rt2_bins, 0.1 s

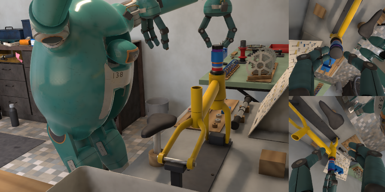R 321 -52 392, 16 22 -96, -81 58 0, 58, tips 0 -38 145, 12 37 147, -12 37 147. L 469 83 378, 0 0 -100, -88 -47 1, 36, tips 0 26 145, 12 -26 147, -12 -27 147. Base. Camera 743 -920 522, -47 83 -30, 88 47 -6

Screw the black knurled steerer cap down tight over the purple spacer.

0 128 128 128 128 128 128 139 128 128 128 128 128 128 128 128 128 128 128 128 128 128 128 184 128 127 129 128 129 128 128 130 128 128 128 128
